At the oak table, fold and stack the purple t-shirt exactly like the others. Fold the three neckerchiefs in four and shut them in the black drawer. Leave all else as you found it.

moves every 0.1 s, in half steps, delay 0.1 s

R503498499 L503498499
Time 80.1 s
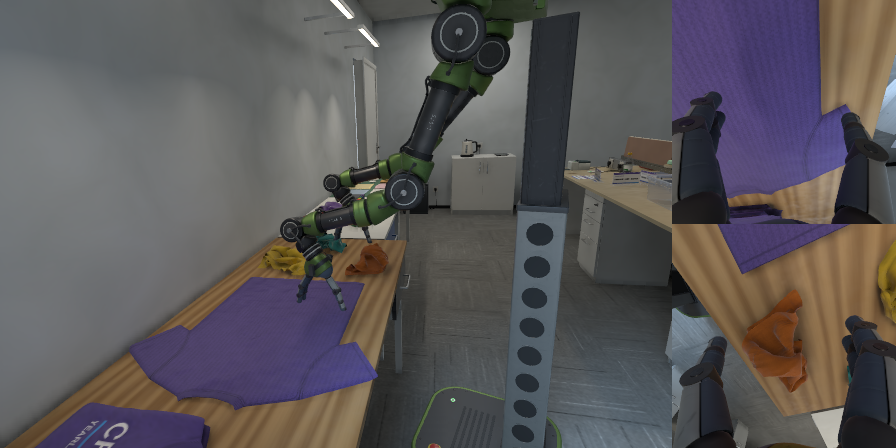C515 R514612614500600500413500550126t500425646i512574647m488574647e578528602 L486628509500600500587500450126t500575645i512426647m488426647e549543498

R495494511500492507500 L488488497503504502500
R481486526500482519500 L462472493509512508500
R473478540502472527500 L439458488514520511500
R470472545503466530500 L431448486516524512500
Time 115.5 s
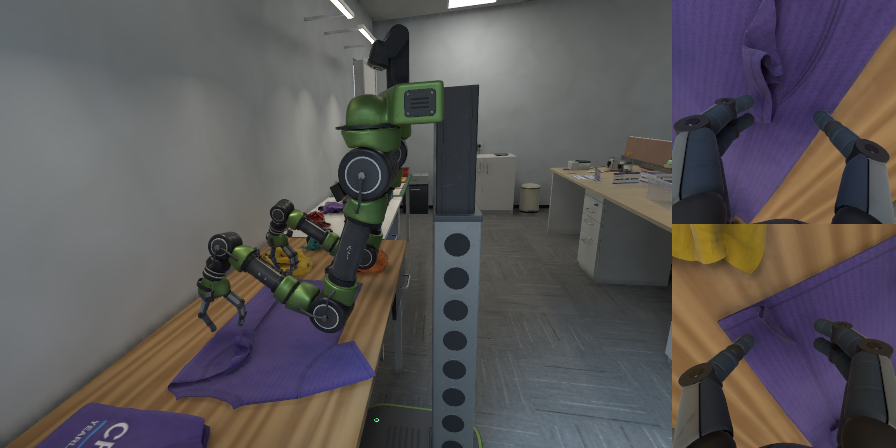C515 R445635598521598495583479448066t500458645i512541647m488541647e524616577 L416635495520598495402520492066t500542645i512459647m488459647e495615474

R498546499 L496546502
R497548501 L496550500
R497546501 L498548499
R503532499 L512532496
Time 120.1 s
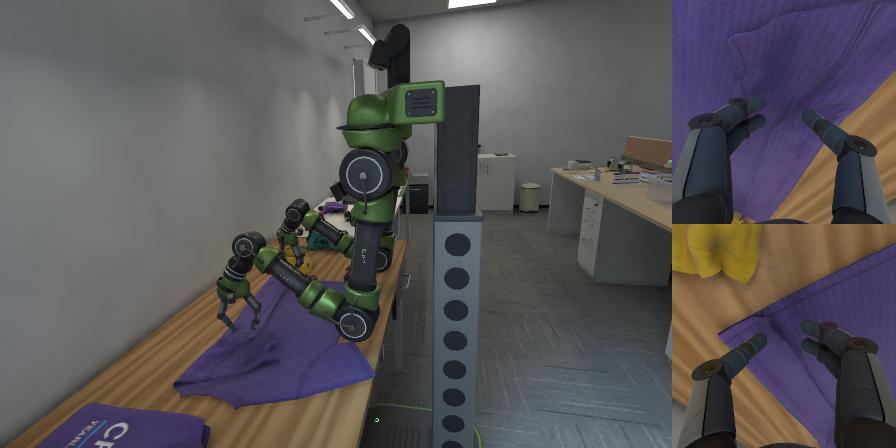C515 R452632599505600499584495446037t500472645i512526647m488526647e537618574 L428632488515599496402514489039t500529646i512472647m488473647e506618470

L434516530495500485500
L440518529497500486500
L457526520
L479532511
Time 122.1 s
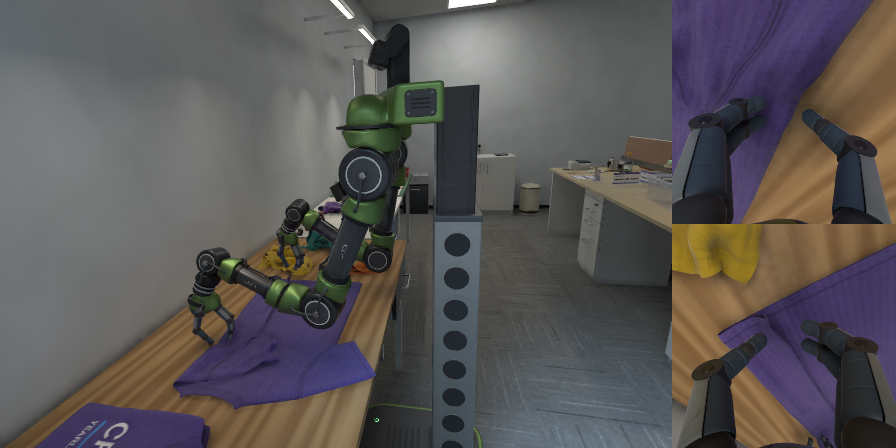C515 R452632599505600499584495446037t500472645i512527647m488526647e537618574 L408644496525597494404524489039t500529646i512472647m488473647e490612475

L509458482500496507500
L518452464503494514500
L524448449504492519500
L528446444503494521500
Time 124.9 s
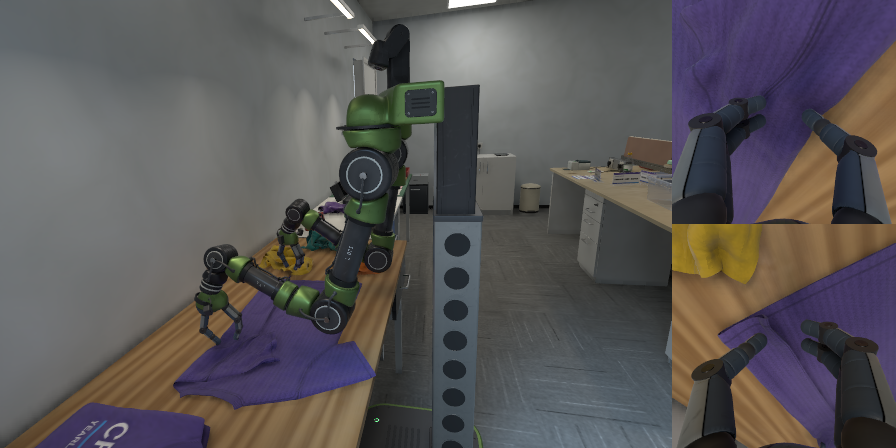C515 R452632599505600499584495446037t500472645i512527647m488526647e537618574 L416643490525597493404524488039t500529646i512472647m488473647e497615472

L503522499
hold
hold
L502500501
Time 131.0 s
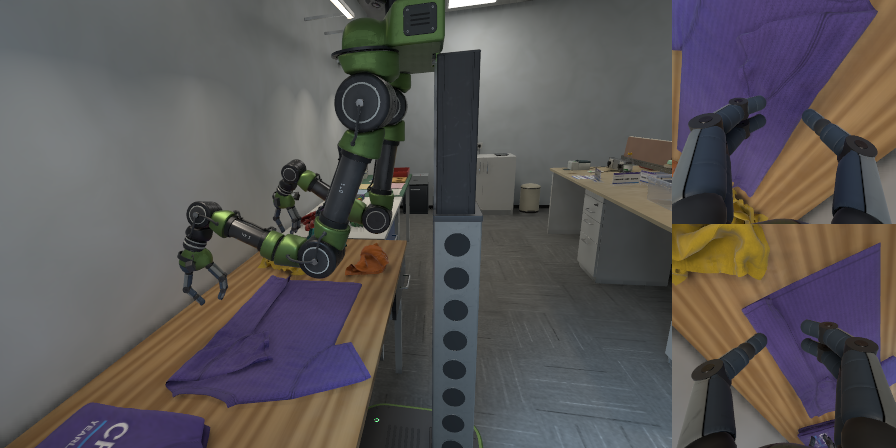C515 R452595599505600499584495446037t500472645i512527647m488526647e537582574 L409610491525597494404524488040t500529646i512472647m488473647e492577474

R502498501 B480511500
B465518500
B456522500
B454524501
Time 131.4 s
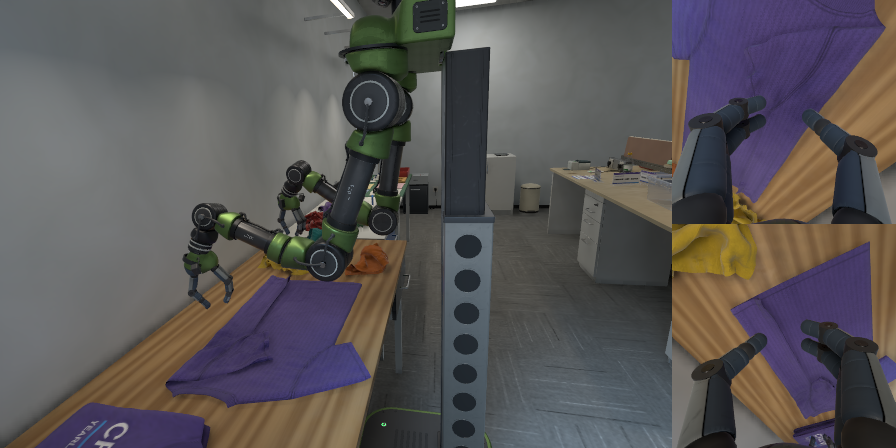C515 R462595590505600498584494446037t500472645i512526647m488526647e548582565 L420611483525597493404524488040t500529646i512472647m488473647e503577464

B458522501
B468516500
B483508500
hold
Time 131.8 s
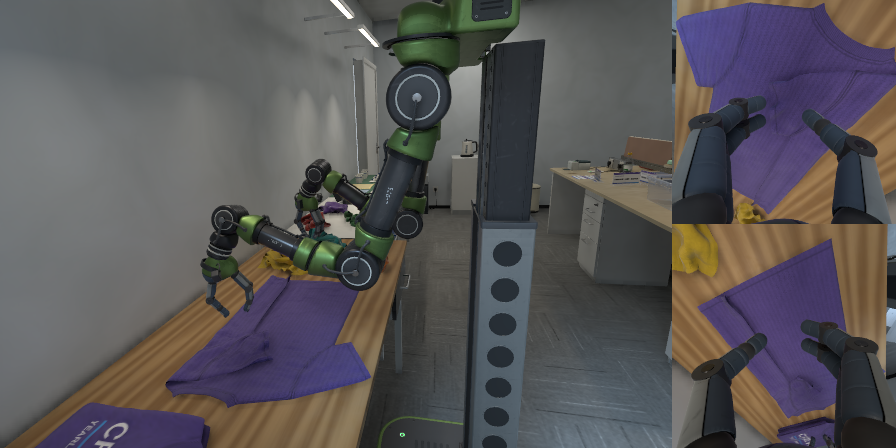C515 R476594577505600499584496447037t500472645i512527647m488526647e559582554 L434610470525597494404524488040t500529646i512472647m488473647e515576454

hold
hold
hold
hold
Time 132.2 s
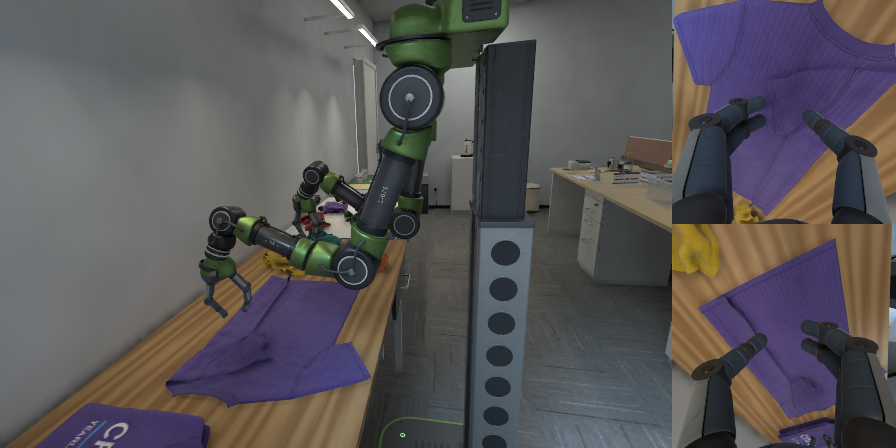C515 R473595580506600498584494447037t500472645i512527647m488526647e559582555 L431611473525596493404524488040t500529646i512472647m488473647e514577454

hold
L503498499
hold
hold
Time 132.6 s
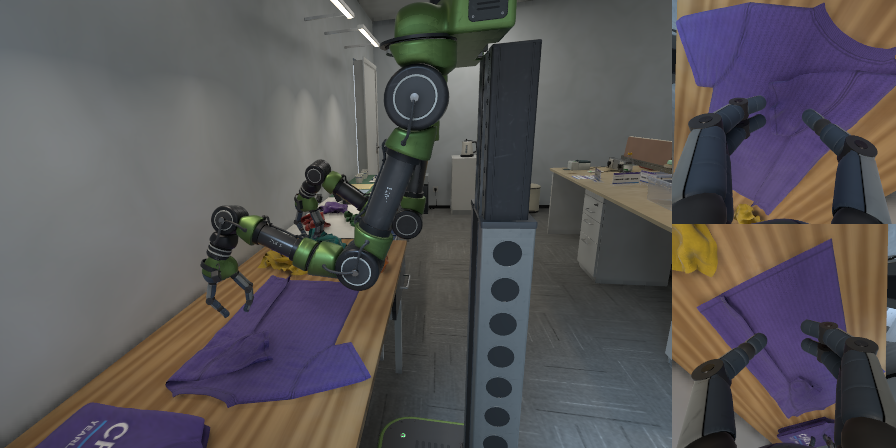C515 R474595579505600499584495447037t500472645i512527647m488526647e559582555 L432610472525597494404524488040t500529646i512472647m488473647e515576454

hold
hold
hold
R517512499500502500500t500501500i500499500m500499500 L533506492501504503500t500499500i500501500m500501500
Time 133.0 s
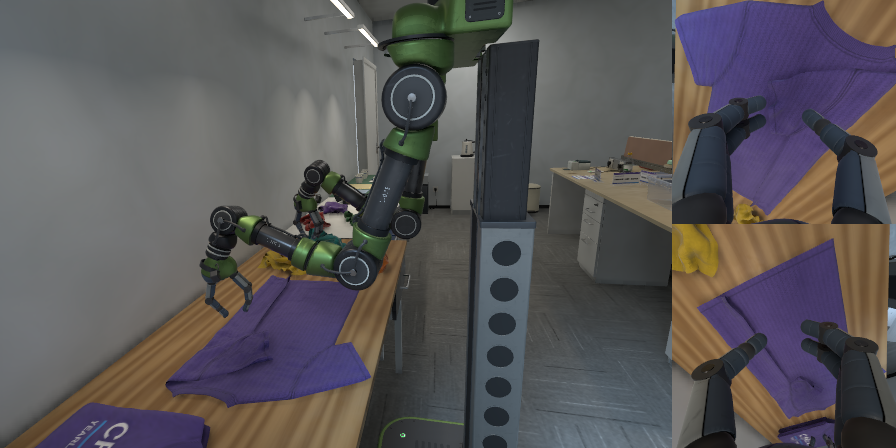C515 R474595579505600499584495447037t500472645i512527647m488526647e559582555 L432610472525597494404524488040t500529646i512472647m488473647e515577454

R529528502502504501500t500504499i500497499m500496499 L562516487501508506500t500495499i500504499m500503499
R542540505501504503500t500501500i500499500m500499500 L586524483503510507500t500497500i500502500m500502500
R546542505501504503500 L592524482505512508500t500496499i500503499m500503499
R547542503501504503500 L593524480505512508500t500501500i500500501m500501500
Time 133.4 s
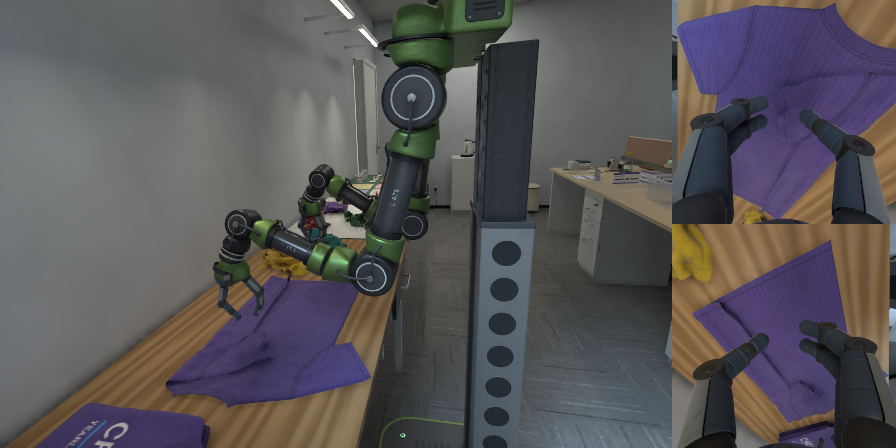C515 R479601580504600499583496445034t500474645i512525646m488525647e567582553 L443614469521598494402521493033t500526645i512475646m488475646e528581450

R545542504502506501500 L593524480504512509500t500501500
R543544503 L592524482505512508500
R543544503501506503500 L592524482505512508500
R545544504 L592524482503512507500i500500499
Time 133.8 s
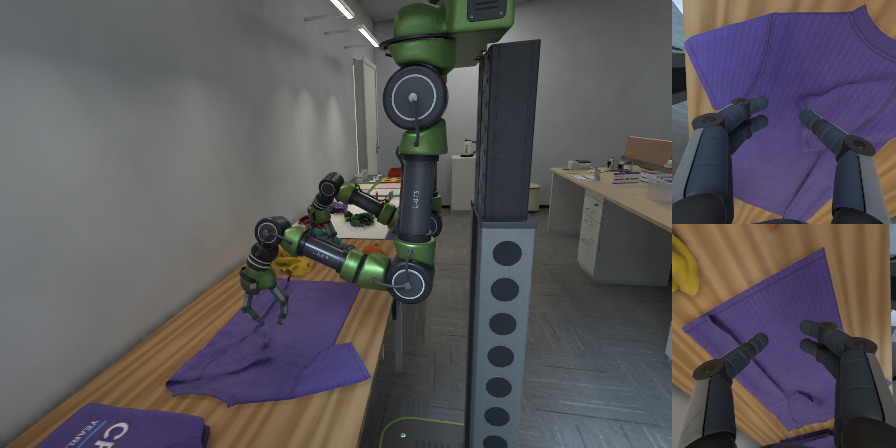C515 R487608580504600499582497442034t500474645i512526647m488525647e578582551 L459618466516599495401516501034t500526645i512474647m488475646e547582444

R545542504501506503500 L593526480503512507500
R546542502 L593526480503512507500
R546542502502506501500 L593526480504512509500
R545544504 L592524482504512509500
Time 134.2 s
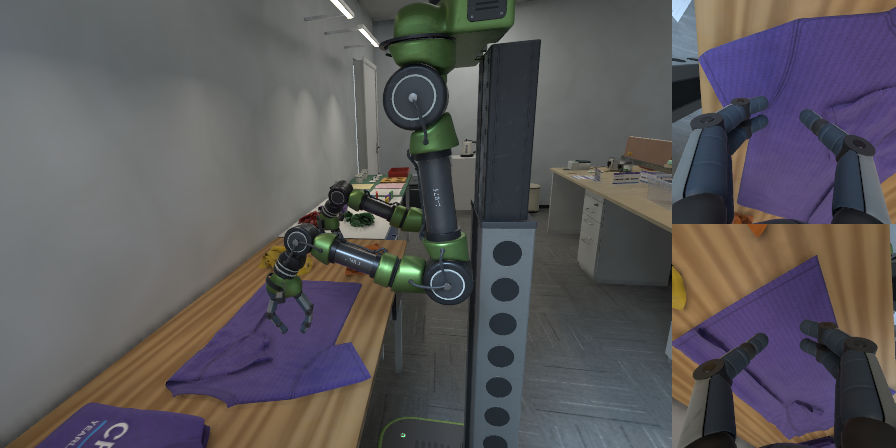C515 R494616581502600499580498440034t500474645i512526647m488525647e587581548 L474623463511599496401511508034t500526645i512475646m488475646e566580438

R545544504501504503500 L592524482505512508500
R545544504501504503500 L592524482505512508500
R546542502501506503500 L593526480505512508500
R543542503 L593526480505510508500
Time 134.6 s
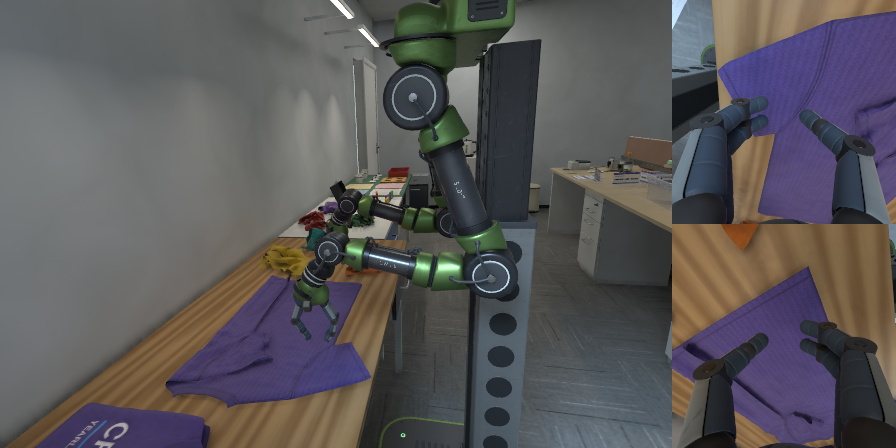C515 R501623582501600500578499438034t500474645i512526647m488525647e596579544 L490627460506600498401506515034t500526645i512475646m488475646e586573432

R543542503502506501500 L592526482503510507500
R543544503 L590526480502512508500
R543542503501504503500 L586524483502512508500
R529530502499504502500 L562516487
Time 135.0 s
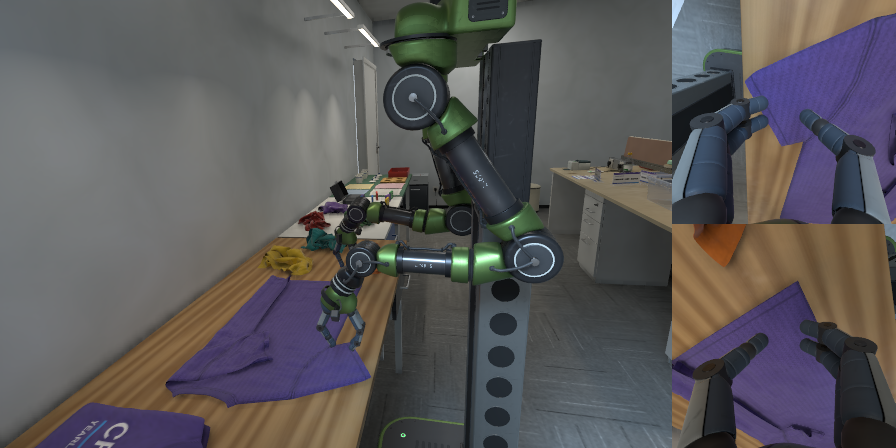C515 R509631582500600500577500436034t500474645i512526647m488525647e603577541 L505631456501600499402501522034t500526645i512475646m488475646e602562426

hold
hold
hold
R499500502
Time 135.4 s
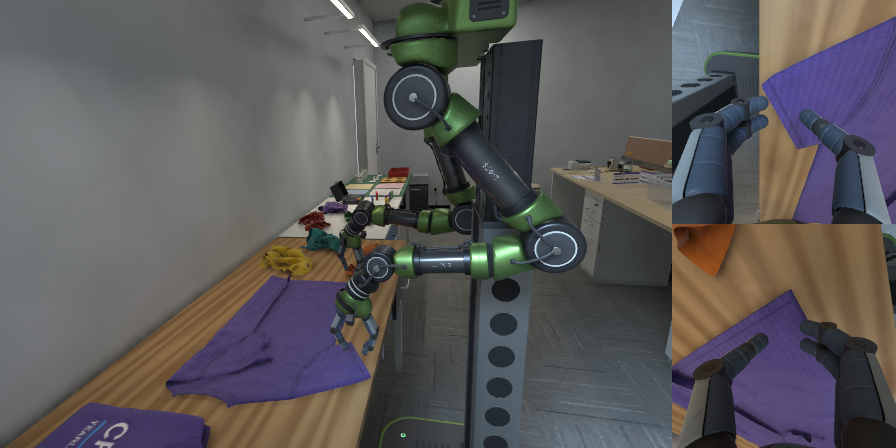C515 R511633582500600500576500435034t500474645i512526647m488525647e604576539 L509632456500600499403500524034t500526645i512475646m488475646e605558424

hold
hold
R502518501 L499520497502496501500
R502538504 L500540493502490501500
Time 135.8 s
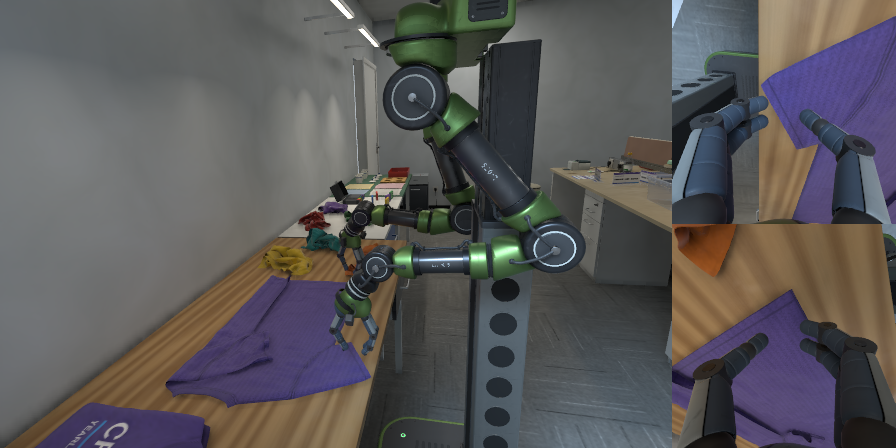C515 R511633582500600500576500435034t500474645i512526647m488525647e604576539 L509633456500600500403500523034t500526645i512475646m488475646e605559424

R504552505 L499554490500486500500
R504556505 L497556489500486500500
R504556505502500501500 L496558491500486500500
R502554504 L499554490501486498500
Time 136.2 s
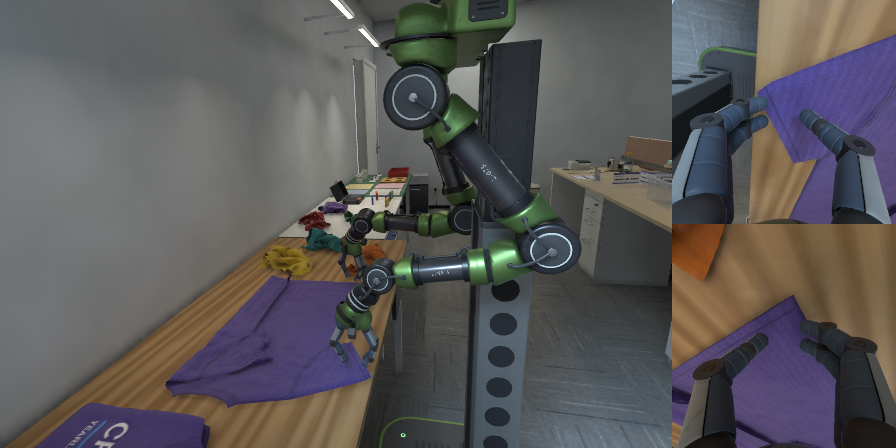C515 R511642583500600500576500435034t500474645i512526647m488525647e604576539 L509642454500600500401500515034t500526645i512475646m488475646e604560426

R502538504 L500538493500490500500
hold
hold
hold
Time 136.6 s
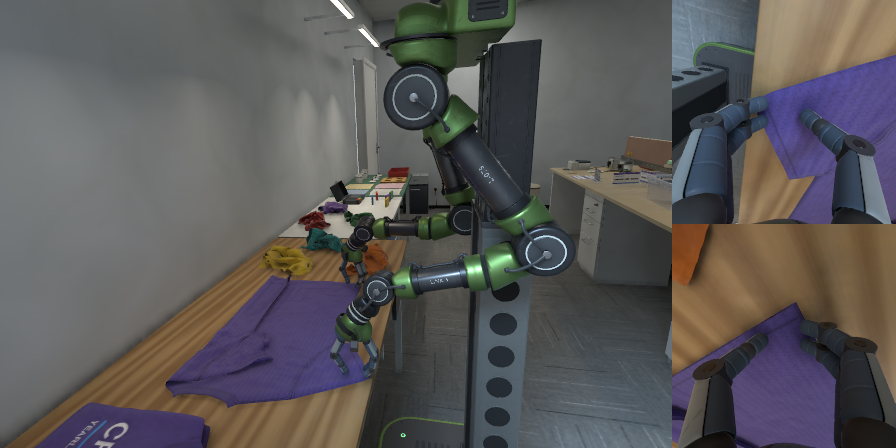C515 R512647584499600500576501435034t500474645i512526647m488525647e603576539 L508647453500600500401500511034t500526645i512475646m488475646e603561427

hold
R501502498 L500502500
R500504500
R500506500 L500504500
R500508500 L500504500
R500508500 L500504500
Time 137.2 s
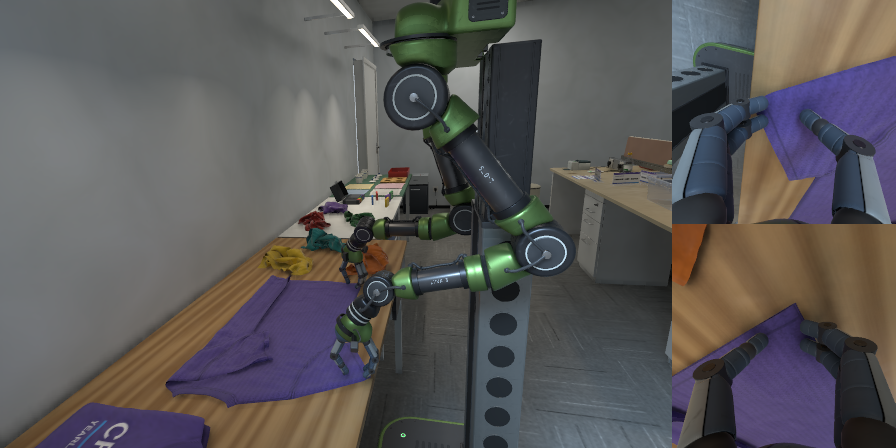C515 R512648584500600500576501435034t500474645i512526647m488525647e603576539 L508648453500600500401500511034t500526645i512475646m488475646e603561427

R500508500 L500504500
R500506500 L500506500
R500506500 L500506500
R500508500 L500506500
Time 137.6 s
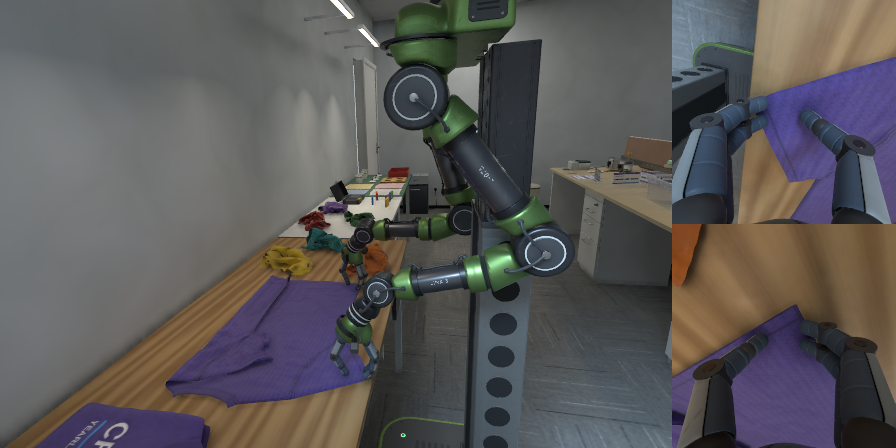C515 R512649584500600501576501435034t500474645i512526647m488525647e603576539 L509649453500600500401500511034t500526645i512475646m488475646e602562427

R500506500 L499504502
hold
Ri500499500 Lm500499501
hold
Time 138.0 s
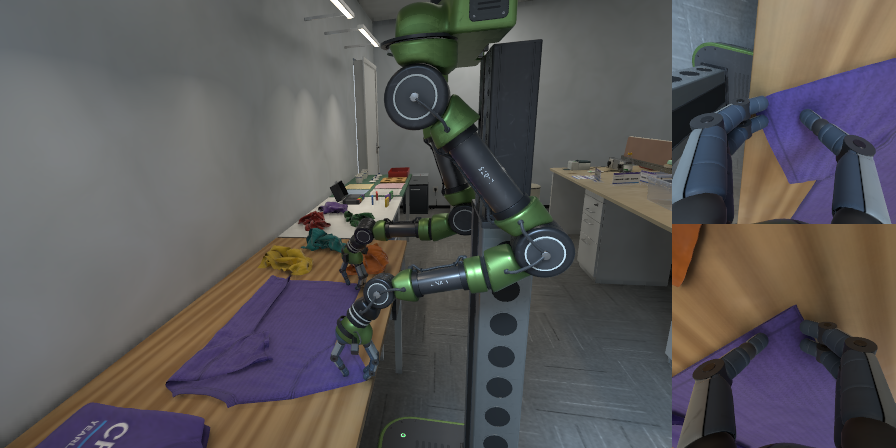C515 R512649584499600500576501435034t500474645i512525647m488525646e603576539 L509649453500600500401500511034t500526645i512475646m488475646e602562427

hold
R499506502t500504500i500495500m500496500 Lt500496500i500504500m500504500
R496504502 L494504501
R495504504t500504500i500495500m500495500 L492504502t500496500i500504500m500504500
R494504506t500504500i500495500m500496500 L490504501t500496500i500504500m500504500
R494506506t500504500i500495500m500496500 L490504501t500496500i500504500
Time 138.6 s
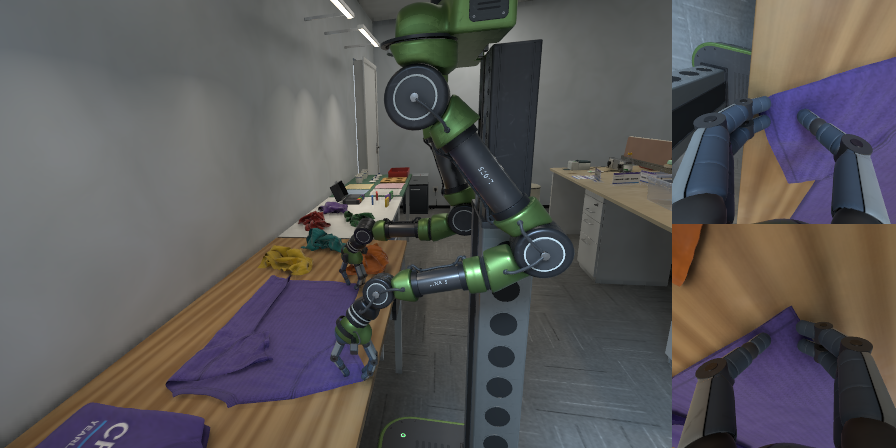C515 R511649584499600500576501435026t500478645i512520646m488521646e602576539 L508649453500600500401500511026t500522645i512478646m488479646e602562427

R493506507t500504500i500495500m500496500 L490502501t500496501i500504501m500504501
R493504507t500504500i500495500m500496500 L490504501t500496501i500504501
R493504507t500504500i500495500m500496500 L490504501t500496500i500505500m500504500
R493506507t500504500i500495500m500496500 L490504501t500495500i500506500m500505500
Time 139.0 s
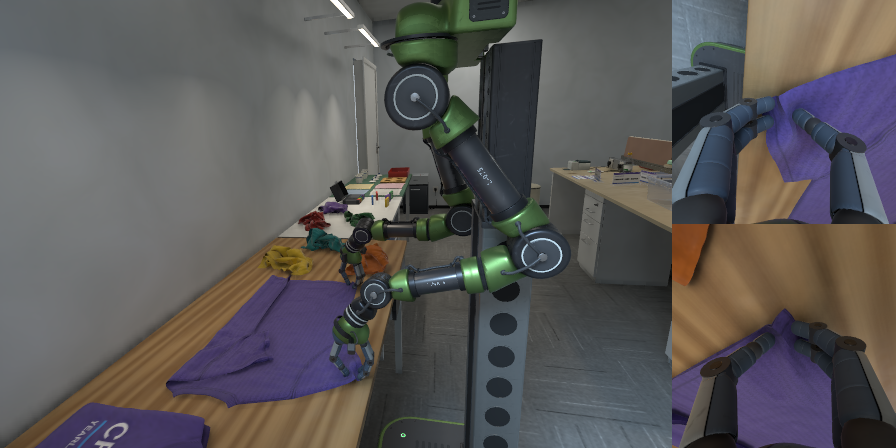C515 R510649585499600500576501435016t500483645i512515646m488517646e601577539 L506649453500600500401500511017t500516645i512483647m488483647e601563428

R494506506i500495500m500496500 L492504502t500496500i500506500m500505500
R494506506t500503501i500495500m500496501 L492504502t500496501i500505500
R494506506t500503501i500496500m500496501 L492504502t500496500i500506499m500504500
R494506506t500503501i500495500m500496500 L492506502t500496500i500506499m500504500
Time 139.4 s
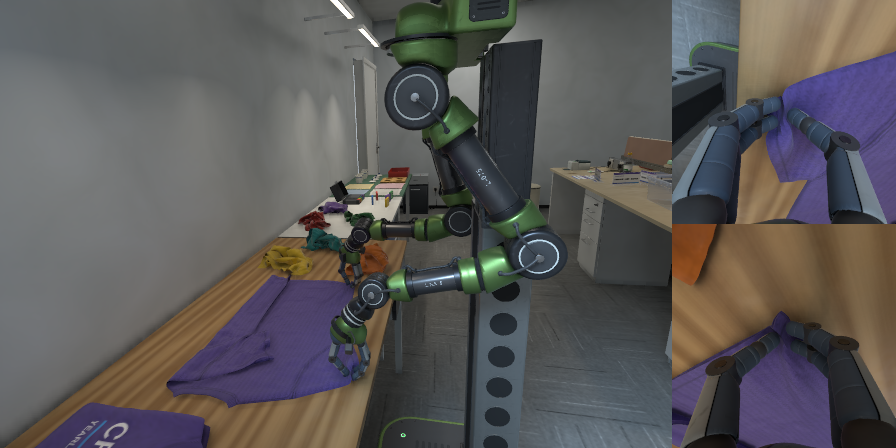C515 R509649586499600500576501435007t500488645i512510646m488513646e600577540 L505649453500600500401500511005t500511645i512489647m488487646e600564429

R495506504t500504500i500495500m500495500 L494506501t500495500i500505500m500504500
Rt500504500i500495500m500495500 L497504501i500504500m500504500
Rt500504500i500494500 Lt500498500i500505500m500505500
Rt500500501i500496499m500495500 Lt500501500i500506500
